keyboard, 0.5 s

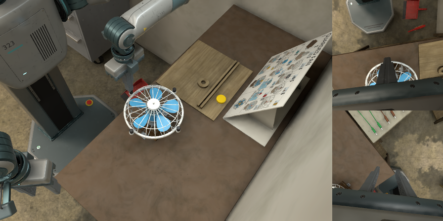R -294 714 162, 0 100 0, -100 0 -9, 51. L -110 802 547, 0 100 -1, 65 1 76, 0. Base. Camera 952, 3 87 49, 100 -3 0

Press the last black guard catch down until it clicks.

L> a5 f16 w4
